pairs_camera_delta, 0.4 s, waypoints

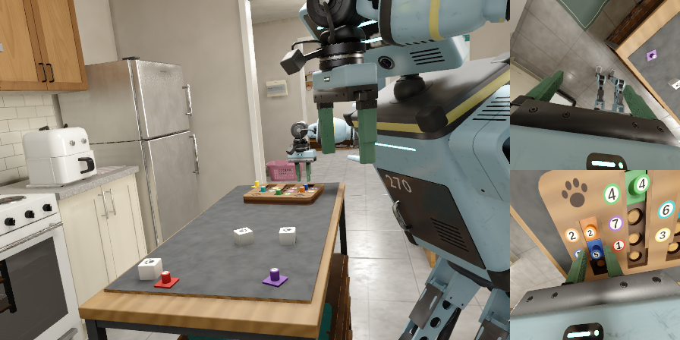R 206 37 1599, 10 98 18, -89 1 45, 32. L 137 -30 570, 10 98 18, -26 -15 95, 110. Base. Camera 1275, -10 -98 -18

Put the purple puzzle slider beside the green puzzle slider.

R: position x=-40 y=+8 z=-81 rotation rx=+1.3 ry=+11.4 rz=+2.2 grip=+5 | L: position x=+0 y=+0 z=+0
